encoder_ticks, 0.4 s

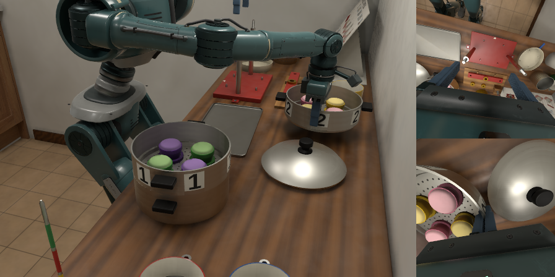R joints 88 7 -96 55 -89 84 54, 576 -43 80, 0 -1 -100, -10 -99 1, 2. L joints -8 115 38 130 -53 94 -128, 283 281 298, 0 0 -100, 0 100 0, 110. Torso joints 380. Base. Camera 601 -1021 552, -27 83 -49, 95 32 0
3046,2131,958,2674,1037,3006,2659,2,1956,3352,2484,3529,1448,3122,589,110,380,0,0,2048

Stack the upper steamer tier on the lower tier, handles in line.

3146,2270,1006,2817,1085,3103,2504,0,1956,3351,2484,3530,1448,3122,590,110,380,0,0,2048
